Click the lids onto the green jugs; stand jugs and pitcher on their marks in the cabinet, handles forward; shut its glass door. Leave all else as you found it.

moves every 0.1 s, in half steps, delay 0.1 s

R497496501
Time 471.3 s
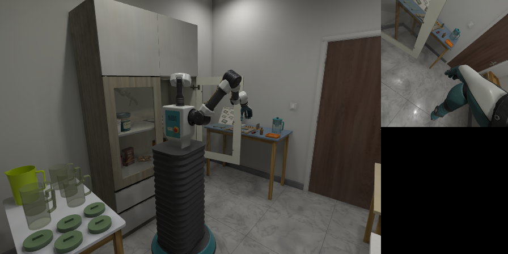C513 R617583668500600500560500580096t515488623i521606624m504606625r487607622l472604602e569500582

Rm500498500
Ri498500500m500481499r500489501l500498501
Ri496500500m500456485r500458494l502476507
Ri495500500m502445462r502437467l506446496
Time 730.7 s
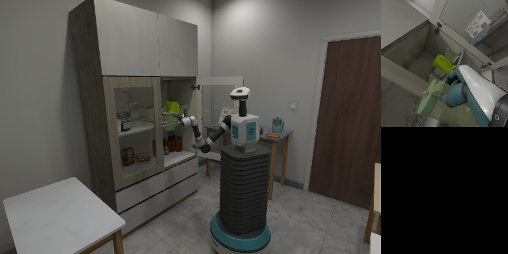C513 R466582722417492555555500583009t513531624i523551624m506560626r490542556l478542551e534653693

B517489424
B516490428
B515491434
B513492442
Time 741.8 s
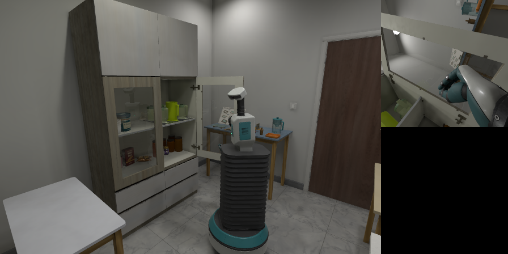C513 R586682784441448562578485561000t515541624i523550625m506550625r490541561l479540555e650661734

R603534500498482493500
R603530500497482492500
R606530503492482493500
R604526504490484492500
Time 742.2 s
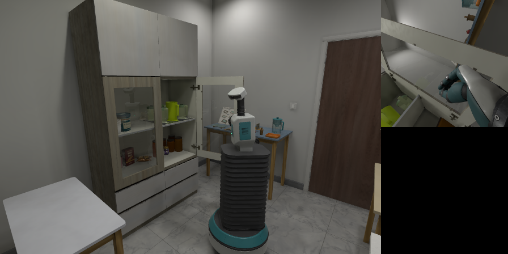C513 R608690783431452554568482571000t515541624i523550625m506550625r490541561l479540555e661653732

R605524507488486491500
R606522509487486490500
R604518513484488492500
R606514514481490493500
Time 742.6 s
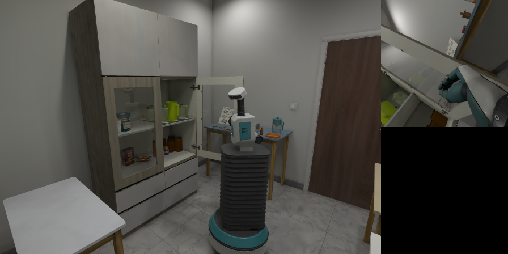C513 R630696785422461550558485580000t515541624i523550625m506550625r490541561l479540555e668646731

R606512514481492493500
R606510516480494492500
R599506517480496492500
R590504516481498493500
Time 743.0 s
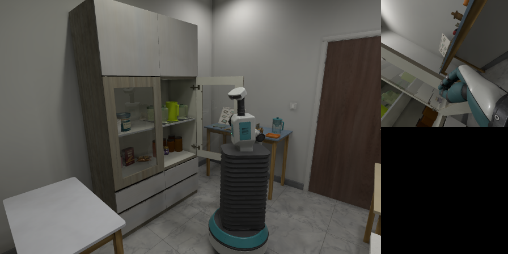C513 R652700789418473550553494585000t515541624i523550625m506550625r490541561l479540555e673640730

R570500513487500495500
R546498508491502496500
R523498502
hold
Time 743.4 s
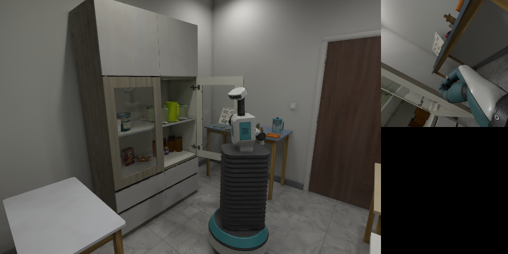C513 R666701791417480551553500585000t515541624i523550625m506550625r490541560l479540555e674638730

hold
hold
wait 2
R494496498
R492496499
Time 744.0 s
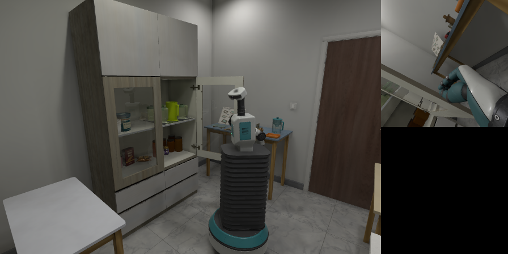C513 R666701791417480552553500585000t515541624i523550625m506550625r490541560l479540555e674638729

hold
hold
hold
R500496522500496500500
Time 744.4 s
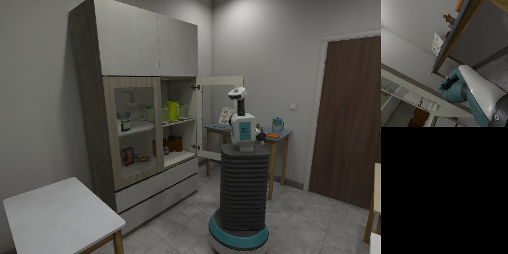C513 R665701791417480552553500585000t515541624i523550625m506550625r490541560l479540555e675638730

R501496548500492500500
R499496573500488500500
R497498589500486500500
R479496597500488500500
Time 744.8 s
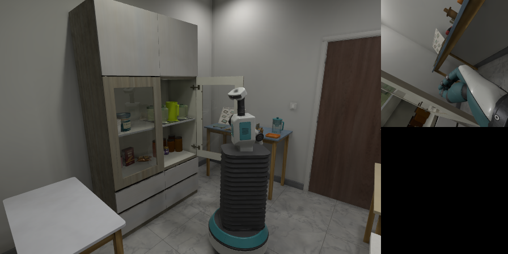C513 R665701802414480546547500588000t515541624i523550625m506550625r490541560l479540555e671640734

R456496595498492499500
R435494582498494499500
R425494565500498500500
R428496530
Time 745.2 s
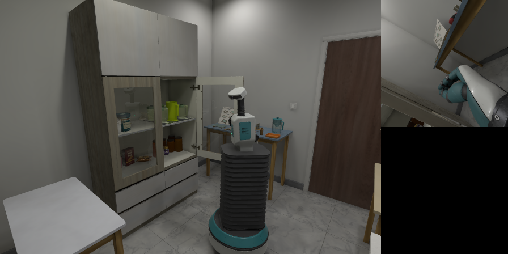C513 R656701821411480540541500591000t515541624i523550625m506550625r490541560l479540555e662646744

R438496493
R453494462499498497500
R457494446499496497500
R454496430500490496500
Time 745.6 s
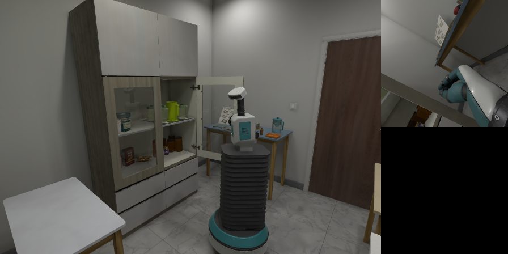C513 R644701819410481540541500591000t515541624i523550625m506550625r490541560l479540555e664640749

R443496420500486496500
R440494416498486493500
R438494418498486493500
R435496421498484493500
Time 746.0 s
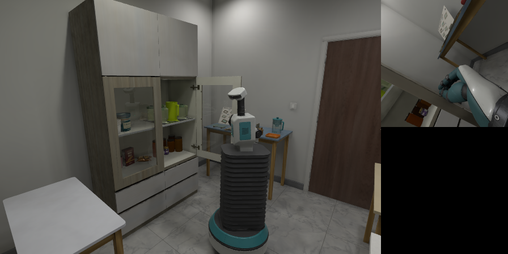C513 R633701803407485533533500594000t515541624i523550625m506550625r490541560l479540555e670635745

R432496422498484493500
R429496425498484493500
R425496428498486493500
R422496431498486493500
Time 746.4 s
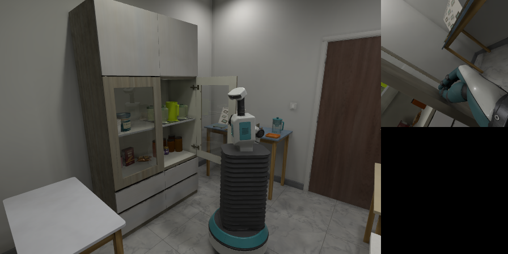C513 R619701787403490523523500597000t515542624i523550625m506550625r490541560l479540555e674632740

R421496434499486491500
R416496439499486491500
R416496441499488491500
R412496444499488491500
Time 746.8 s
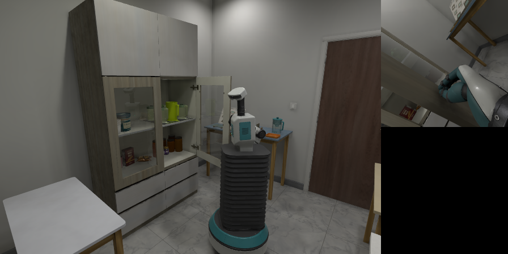C513 R602701774401495514514500599000t515542624i523550625m506550625r490541560l479540555e676633734

R411496448499490491500
R407496453500490494500
R406496454500490494500
R405496458499490491500
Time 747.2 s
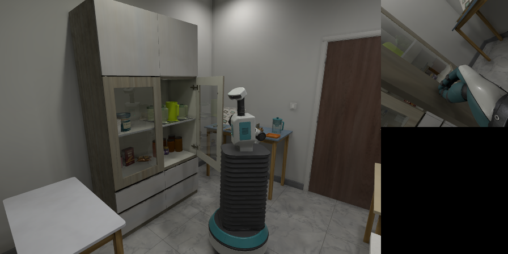C513 R584701763400500508508500600000t515542624i523550625m506550625r490541560l479540555e675638729

R403496462499492491500
R402496466499492491500
R400496469501492492500
R399496473501494492500
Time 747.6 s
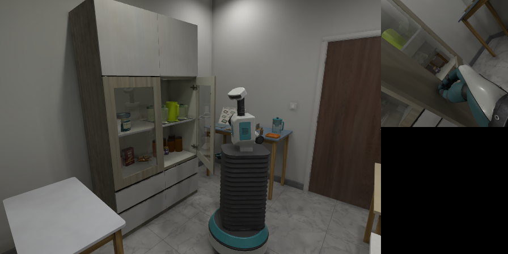C513 R563701755400506502502500600000t515542624i523550625m506550625r490541560l479540555e670645727

R399496478499494491500
R398496481499494491500
R397496483501496492500
R399496488501496492500
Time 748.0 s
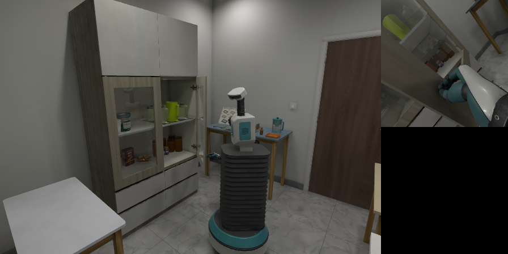C513 R543700751401511498498500600000t515542624i523550625m506550625r490541560l479540555e660655730

R406498493501496492500
R409496496501498492500
R413496498501498492500
R416496501501498492500t501503499
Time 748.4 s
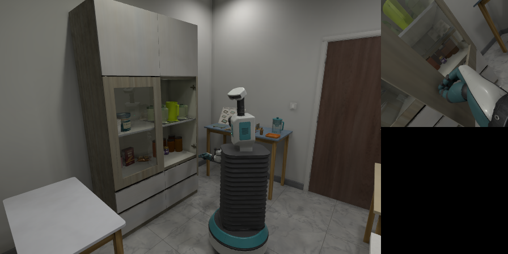C513 R523700750401516497497500600000t515542624i523550625m506550625r490541560l479540555e646664733

R419498505500500494500
R422498506500500494500
R424498507498500493500
R427496510500500494500
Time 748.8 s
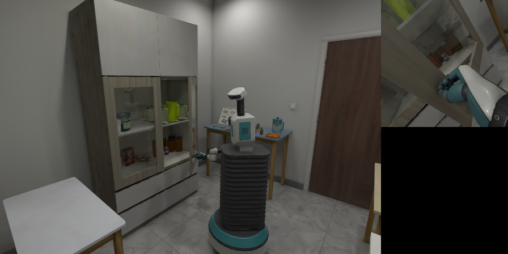C513 R506700751402521496496500600000t515541624i523550625m506550625r490541560l479540555e632670736

R430496513500500494500
R432496514500502494500
R434496515500502494500
R434496515500502494500
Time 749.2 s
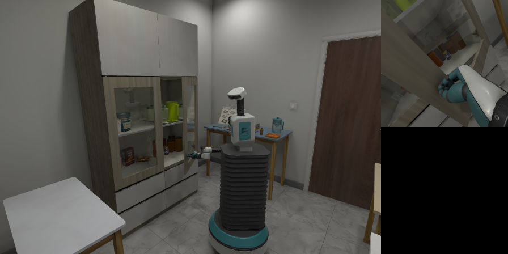C513 R492700754403525497497500600000t515541624i523550625m506550625r490541560l479540555e618673738

R438498516500502494500
R440496517500502494500
R441496518
R443496520500502496500
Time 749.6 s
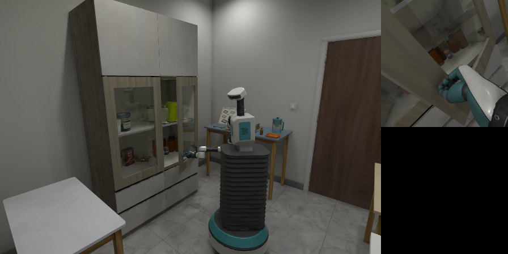C513 R479700758404528498498500600000t515541624i523550625m506550625r490541560l479540555e605673738

R444496521500502496500
R449494521500502496500
R453496520501502496500
R455496521501504496500
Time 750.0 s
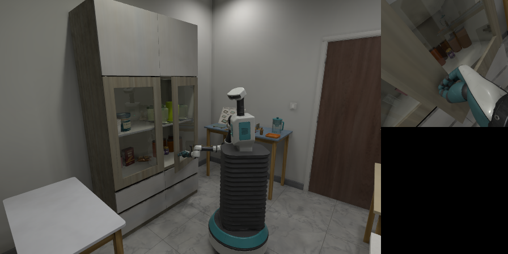C513 R467700762405531500500500600000t515541624i523550625m506550625r490541560l479540555e593672739

R456496519500504496500
R458494520500504496500
R460496521500502496500
R465496518501502496500
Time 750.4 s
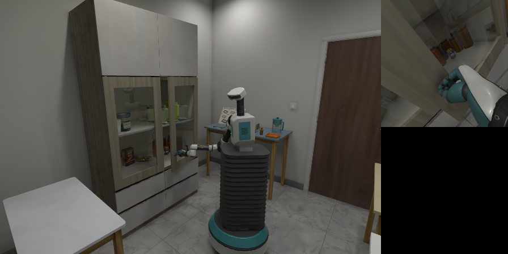C513 R458700767406534502502500600000t515541624i523550625m506550625r490541560l479540555e582670738

R472494517501502496500
R475494514499502497500
R474494516499502497500
R474496516501504498500
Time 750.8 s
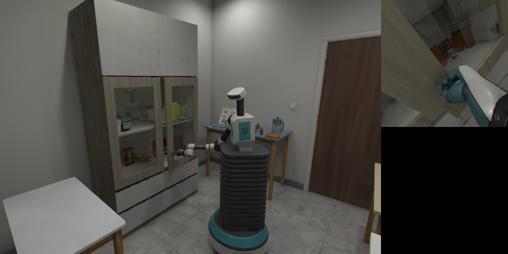C513 R451700771407536503503500600000t515541624i523550625m506550625r490541560l479540555e574667739

R474496516501504498500
R474496516499502497500
R474494518499502497500
R476494516501502498500
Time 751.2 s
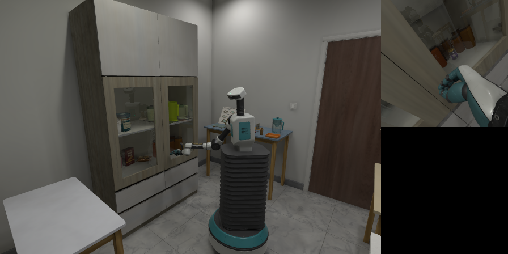C513 R446701775407537505505500600000t515541624i523550625m506550625r490541560l479540555e567663738

R478496513501502498500
R486496508501502498500
hold
hold
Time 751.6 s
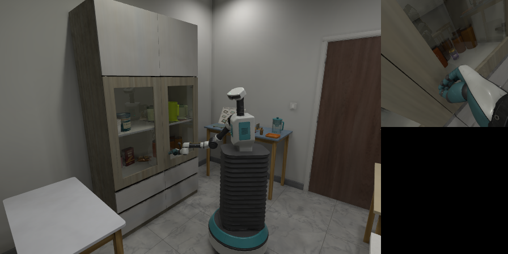C513 R441701778408538506507500600000t515541624i523550625m506550625r490541560l479540555e560659738

hold
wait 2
R504496500
R507496498
hold
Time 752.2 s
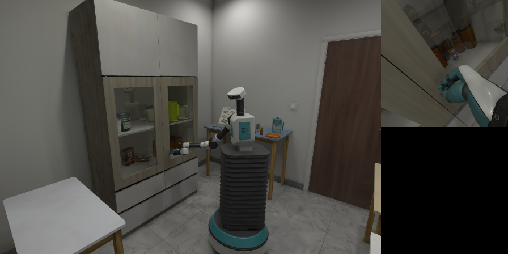C513 R442701778408539506507500600000t515541624i523550625m506550625r490541560l479540555e560659738

hold
R501494498
hold
R511494489
R526496478
R543496461t500499500i501502501m500502500r500500501
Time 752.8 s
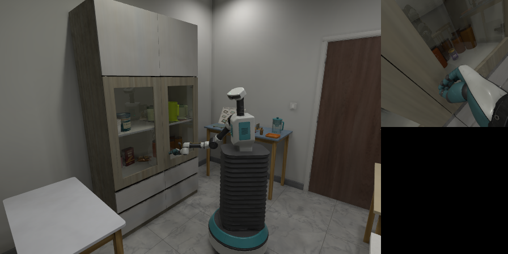C513 R443700777408539506507500600000t515541624i523550625m506550625r490541560l479540555e562660738

R557496447t500486501i503516502m501516501r500500502l500500502
R569496435t500472501i503528501m501527501r500500503l500499504
R574496432t500471500i500525500m500528500r499501503
R571496434i499520498m499519499r500500502
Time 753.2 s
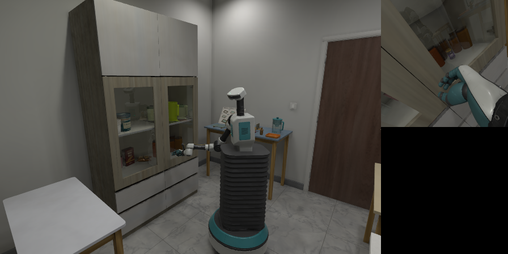C513 R454700767408539506507500600022t515528625i526565627m507565626r490541563l478540557e575668736

R567496438i498510499r500500502l500500501
R555496448
R538498463r500499501
R521498478
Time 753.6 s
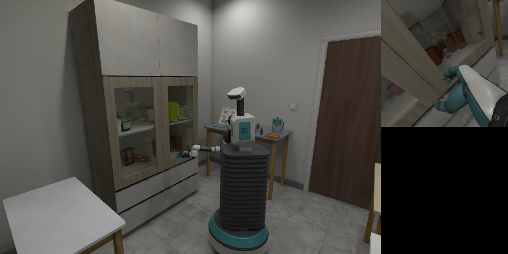C513 R467700755408539507507500600060t515509625i524584626m506584625r490541565l478539559e589674731

hold
hold
R501496498
hold
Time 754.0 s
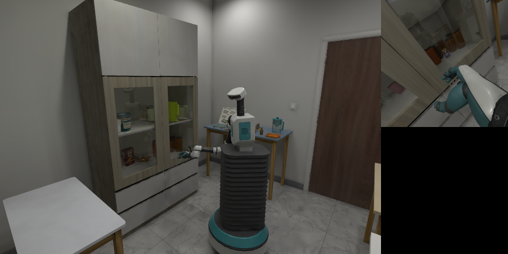C513 R470701752408539506507500600060t515509624i524584626m506584625r490540566l478539559e592675729

hold
hold
hold
hold
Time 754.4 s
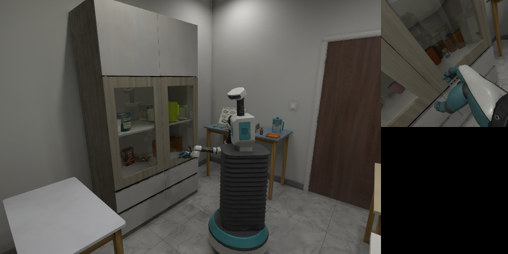C513 R470700752408539506507500600060t515509624i524584626m506584625r490540566l478539559e592675729

hold
hold
hold
hold
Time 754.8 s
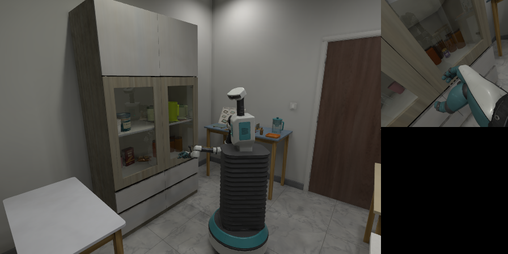C513 R470700752408539506507500600060t515509624i524584626m506584625r490540566l478539559e592675729

done
